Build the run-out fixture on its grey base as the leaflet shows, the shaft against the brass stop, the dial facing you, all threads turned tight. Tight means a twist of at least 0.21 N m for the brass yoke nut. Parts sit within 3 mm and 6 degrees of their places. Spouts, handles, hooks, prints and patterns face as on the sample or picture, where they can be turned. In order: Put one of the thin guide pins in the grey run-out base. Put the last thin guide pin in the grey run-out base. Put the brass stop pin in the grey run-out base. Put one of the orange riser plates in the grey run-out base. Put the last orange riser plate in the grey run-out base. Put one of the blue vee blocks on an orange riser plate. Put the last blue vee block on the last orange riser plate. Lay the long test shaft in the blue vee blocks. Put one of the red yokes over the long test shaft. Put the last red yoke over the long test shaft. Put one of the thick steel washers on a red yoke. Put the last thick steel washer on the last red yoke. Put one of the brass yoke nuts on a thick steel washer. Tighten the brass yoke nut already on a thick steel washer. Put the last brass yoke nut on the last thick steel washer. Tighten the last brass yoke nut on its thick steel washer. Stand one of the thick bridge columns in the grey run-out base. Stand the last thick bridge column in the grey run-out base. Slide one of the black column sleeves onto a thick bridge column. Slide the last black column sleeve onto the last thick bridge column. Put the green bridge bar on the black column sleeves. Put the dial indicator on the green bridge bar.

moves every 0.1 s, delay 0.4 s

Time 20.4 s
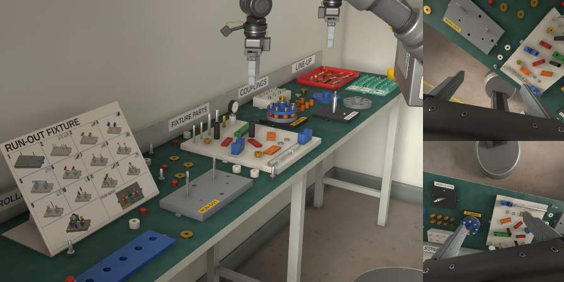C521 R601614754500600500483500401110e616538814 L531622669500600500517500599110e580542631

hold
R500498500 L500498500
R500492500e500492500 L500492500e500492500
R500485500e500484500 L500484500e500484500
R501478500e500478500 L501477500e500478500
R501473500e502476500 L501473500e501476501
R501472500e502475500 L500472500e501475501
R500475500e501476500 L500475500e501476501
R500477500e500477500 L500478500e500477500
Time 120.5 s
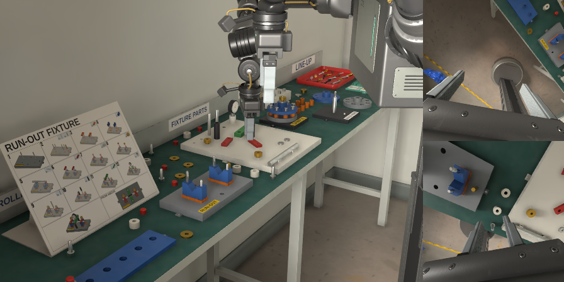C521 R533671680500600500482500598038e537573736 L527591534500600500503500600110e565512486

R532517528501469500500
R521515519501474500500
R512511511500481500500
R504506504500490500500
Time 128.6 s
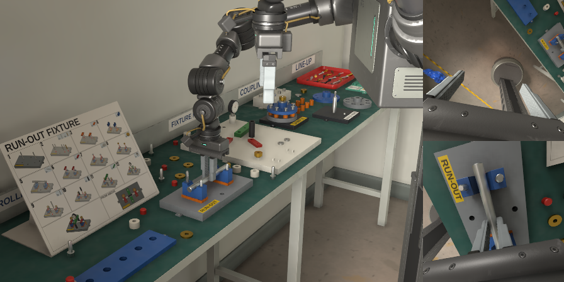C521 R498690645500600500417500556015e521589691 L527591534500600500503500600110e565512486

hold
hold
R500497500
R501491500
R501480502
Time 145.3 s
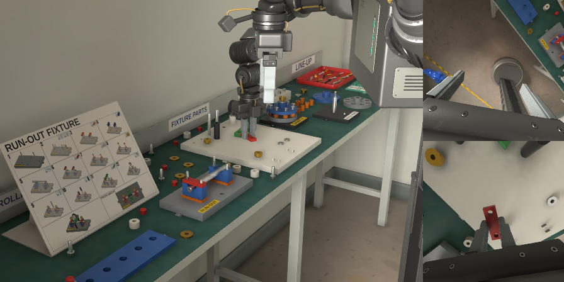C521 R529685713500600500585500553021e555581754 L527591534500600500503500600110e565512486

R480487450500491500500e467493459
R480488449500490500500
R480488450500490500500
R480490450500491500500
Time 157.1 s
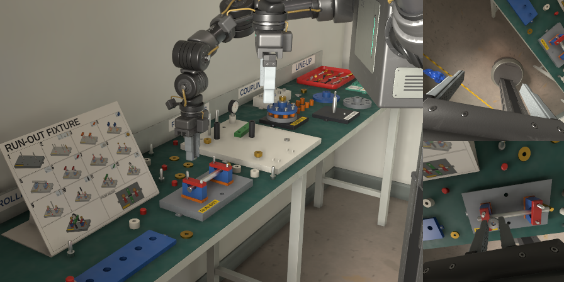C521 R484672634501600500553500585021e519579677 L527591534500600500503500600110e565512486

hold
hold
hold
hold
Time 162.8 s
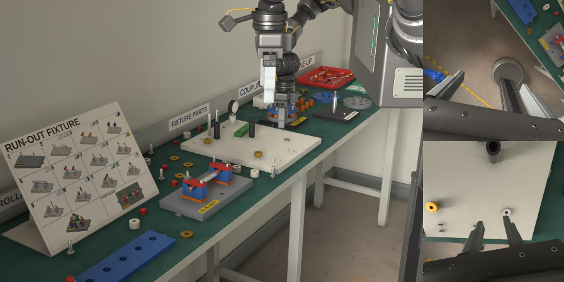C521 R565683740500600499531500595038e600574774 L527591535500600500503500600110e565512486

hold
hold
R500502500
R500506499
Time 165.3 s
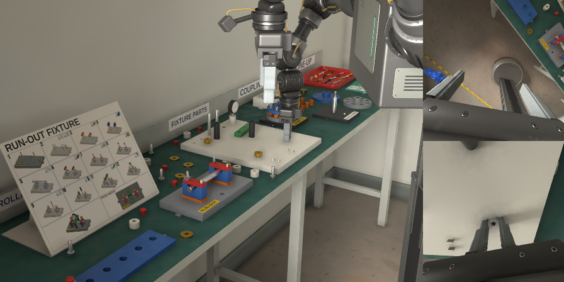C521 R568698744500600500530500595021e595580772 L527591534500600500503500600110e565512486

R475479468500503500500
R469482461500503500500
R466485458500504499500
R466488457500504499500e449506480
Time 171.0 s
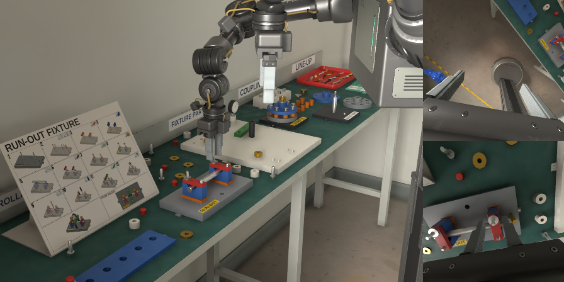C521 R502676661500600500556500583034e525580712 L527591534500600500503500600110e565512486

R534510543500480499500
R532515541500480500500
R532518539500480500500
R532518538500480500500
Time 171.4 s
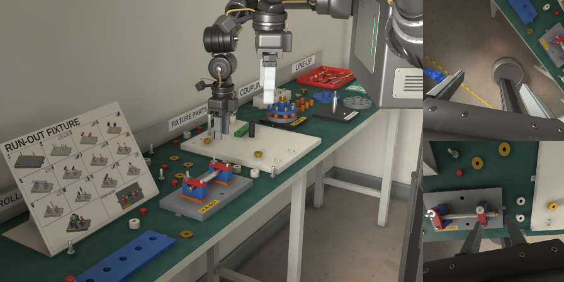C521 R511665672500600500536500593044e530570726 L527591534500600500503500600110e565512486

R533519539500480499500
R531521537500480499500
R527521534500480500500
R522519527500479500500
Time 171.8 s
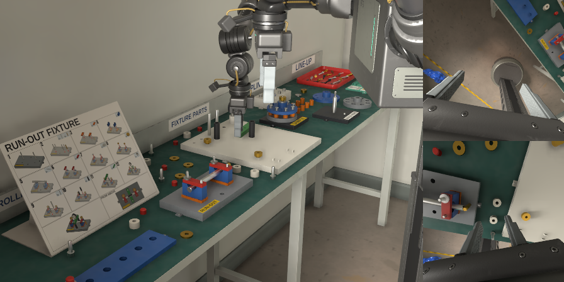C521 R524672689500600500508500600044e541574742 L527591535500600500503500600110e565512486

R514515517500479500500
R506510508500483500500
R502505502500490500500
hold
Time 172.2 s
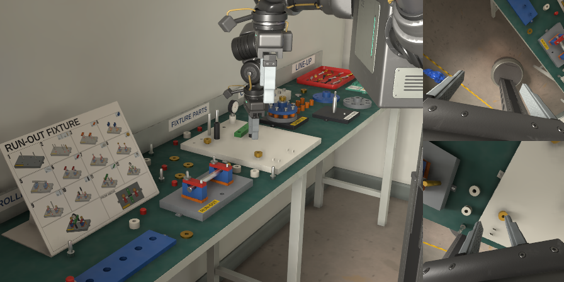C521 R536680703500600500480500598044e554579753 L527591535500600500503500600110e565512486

hold
hold
R500503500
R500507500
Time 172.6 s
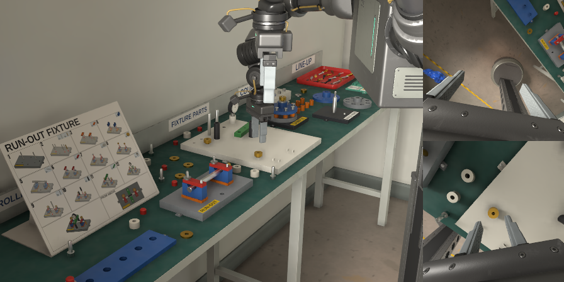C521 R539684706500600500461500592044e556580754 L527591534500600500503500600110e565512486

R500514500
R500520500
R500524499
R500524500
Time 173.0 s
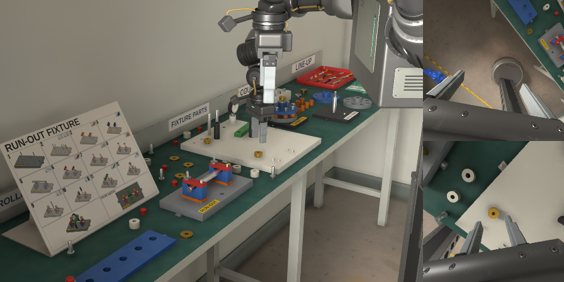C521 R539684706500600500461500592044e556581754 L527591535500600500503500600110e565512486

R500520500
R500514500
R501508500
R500503500
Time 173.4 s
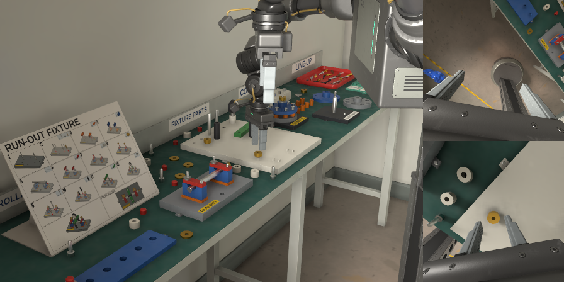C521 R539693706500600500461501592044e555587752 L527591534500600500503500600110e565512486

hold
hold
R500500500500500500460
R500500500500500500460
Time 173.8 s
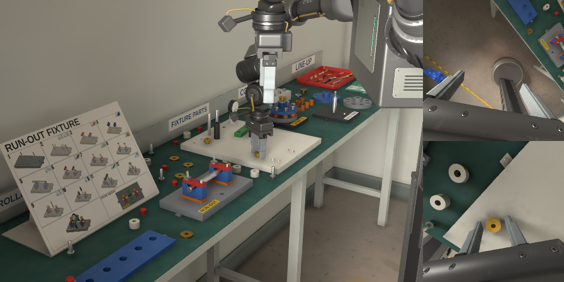C521 R539698706500600500461500592044e555589752 L527591534500600500503500600110e565512486

R501500500500500500460
R501500500500500500468
hold
hold
hold
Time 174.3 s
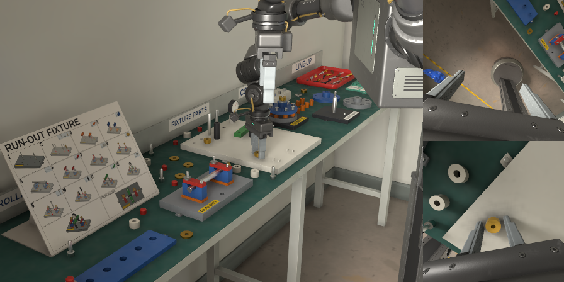C521 R539698706500600500461500592027e555589752 L527591534500600500503500600110e565512486

hold
R500496499
R499491498500498500500
R495485494500492500500
R490480488500485500500
R484477479501481500500e477485484
R479477472501481500500e472486478
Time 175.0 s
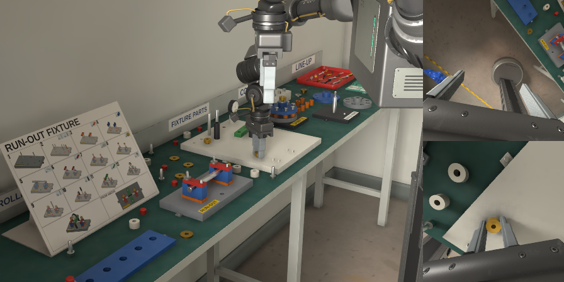C521 R539697706500600500461500592026e555588752 L527591534500600500503500600110e565512486

R475479468500481500500e470486473
R474481466500480500500
R474483466500480500500
R474484465500481500500
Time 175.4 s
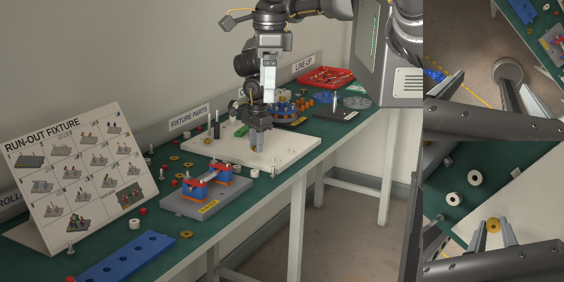C521 R534689700500600500442500582026e547583746 L527591535500600500503500600110e565512486

R474485465500481500500
R474486466500481500500
R474486466500480500500
R474485465500480500500
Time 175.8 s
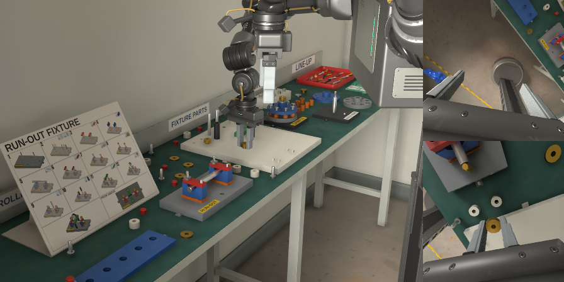C521 R524682687500600500422500563026e536579734 L527591534500600500503500600110e565512486

R474485465500481501500
R474485465500481501500
R474486465500481500500
R473486466500481500500
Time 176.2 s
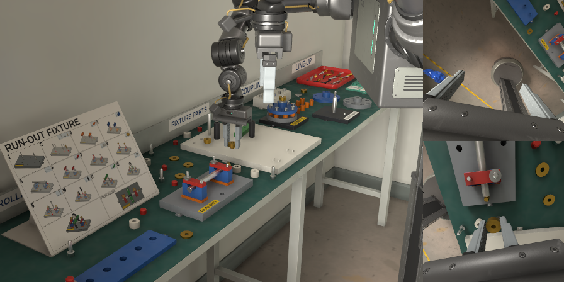C521 R513676673500600500408500539026e527575720 L527591534500600500503500600110e565512486

R474486466499481500500
R474486466499480500500
R473489465500480501500
R473494464500480501500
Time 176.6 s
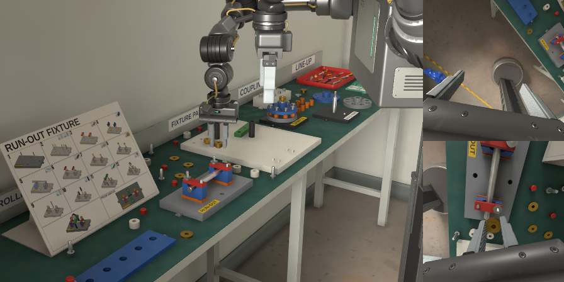C521 R502670658500600501401500513026e521570705 L527591534500600500503500600110e565512486

R474503465500481501500
R476511469500481500500
R483520479500481500500
R490524488500480501500
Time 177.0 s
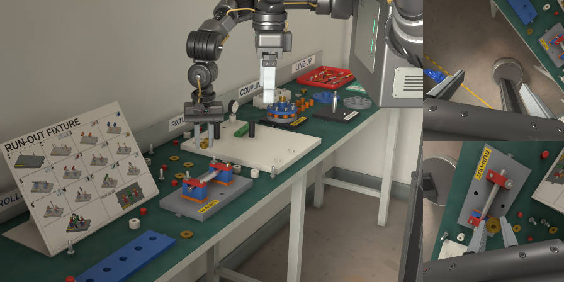C521 R491665644500600500401500485026e518567688 L527591535500600500503500600110e565512486

R497521496500480501500
R499513500500482501500
R500507501500489500500
hold
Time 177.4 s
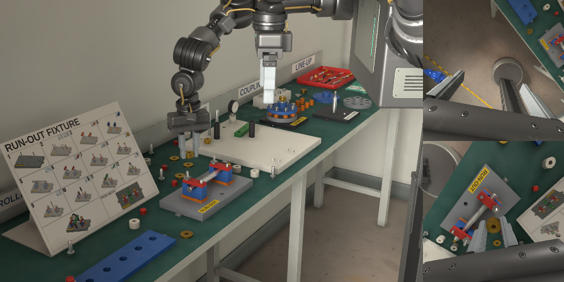C521 R483671633500600500409500459026e518572673 L527591534500600500503500600110e565512486

R501500500500499500500
R501499500
hold
R500500500
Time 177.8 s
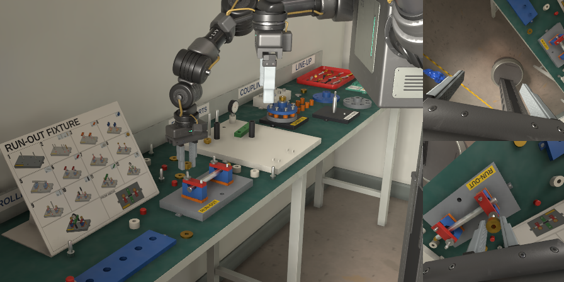C521 R482676633500600500419500441026e519574670 L527591535500600500503500600110e565512486

R500502500
R501504500
R501506500
R500506500
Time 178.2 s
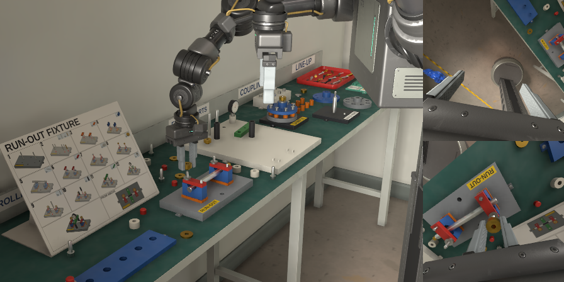C521 R482676633500600500419500441026e519573671 L527591534500600500503500600110e565512486

R500506501
R500505501
R500506500
R500506500
